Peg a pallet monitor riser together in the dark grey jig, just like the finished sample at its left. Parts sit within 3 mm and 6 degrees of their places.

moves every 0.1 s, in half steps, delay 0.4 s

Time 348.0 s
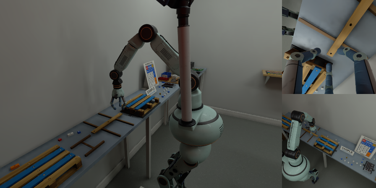C521 R459633525503600499415503552052t500466647i529517647m471517647e511505510

R473520475
R486510486
R494502496
hold
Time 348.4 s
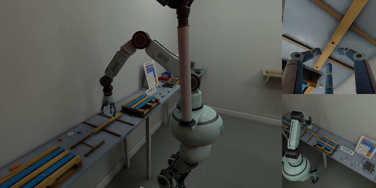C521 R442641509501600500414501551052t500466647i529517647m471517647e501514504

hold
R502520500
R502538500
R500542500
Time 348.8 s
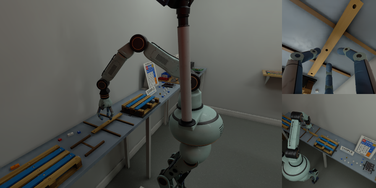C521 R438643506500600500414500551052t500466647i529517647m471517647e498517502

R500534502
R502520502
hold
hold
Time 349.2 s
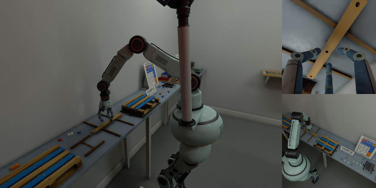C521 R439646506500600500414500551052t500466647i529517647m471517647e497520502

R500500498t500506500i495497500m505497500
hold
R500500500t500506500m505497500
Rt500501500i495497500m505497500
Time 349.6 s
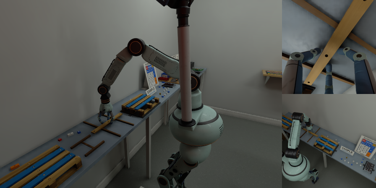C521 R439652506500600500414500551052t500466647i529517647m471517647e495523503

Rt500503499i497498499m504498499
Rt500507497i493495497m507495497
Rt500511496i491494495m509493495
Rt500511496i492493496
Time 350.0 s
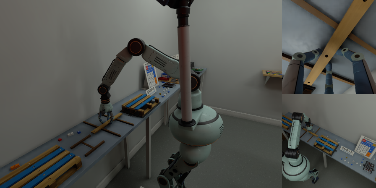C521 R439652506500600500414500551042t500471647i525515647m475515647e495523503

Rt500512496m506493497
Rt500511497i498493499m503493499
hold
Ri498492498m502492498
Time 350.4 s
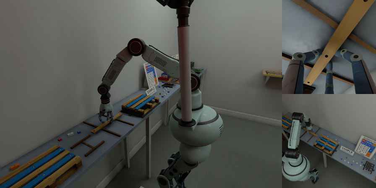C521 R439652506500600500414500551034t500472647i519514645m481513645e495523503

hold
R500496500i494494497m506494496
R504482504
R512464508
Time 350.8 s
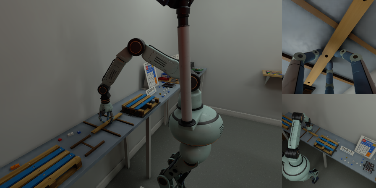C521 R439652506500600500414500551033t500472647i519513645m482513646e495523503

R528448519
R541440531
R555440541
R567446550
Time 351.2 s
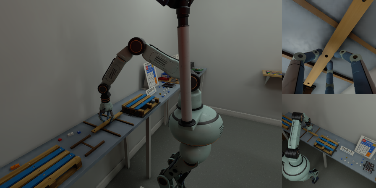C521 R439650506500600500414500551031t500472647i517513644m484513644e496521503

R573462554500500498500i497494498m503493498
R577476556
R579488558
R581496560500500496500
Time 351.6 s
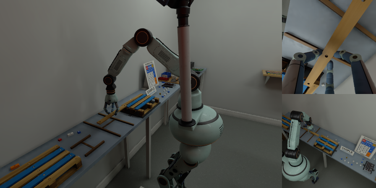C521 R450637514499600500414500551031t500472647i517513644m484513644e505510506

R581500560
R581500558
R583500560
R581502560500500498500
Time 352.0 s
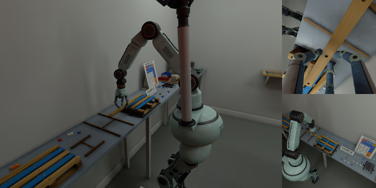C521 R467632526500600499414500551031t500472647i517513644m484513644e517501511

R581504560
R581506560
R581508560
R579510558500500496500
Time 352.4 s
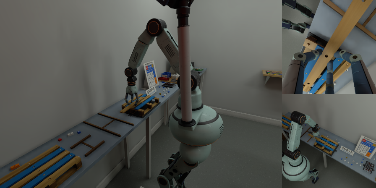C521 R483632538501600499414501551031t500472647i517513644m484513644e525496517

R571510554
R561510547
R545508533
R533506523
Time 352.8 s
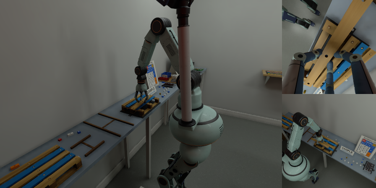C521 R503634552501600498414502551031t500472647i517513644m484513644e532495524

R516504512
hold
R500500500
hold
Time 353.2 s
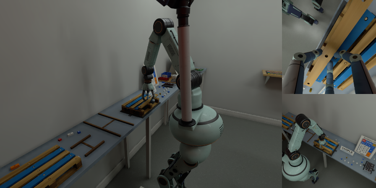C521 R515635561502600498414503551031t500472647i517513644m484513644e537495530

R500500500500502498500
R498506500496502496500
R498514500492500494500
R498518502492500494500
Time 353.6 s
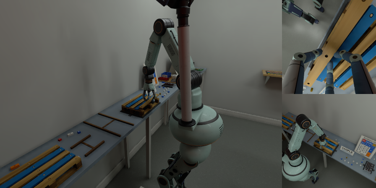C521 R516636562502600498414503551031t500472647i517513644m484513644e538495531

R498518500494500496500
R498516500
R500514500
R500510500
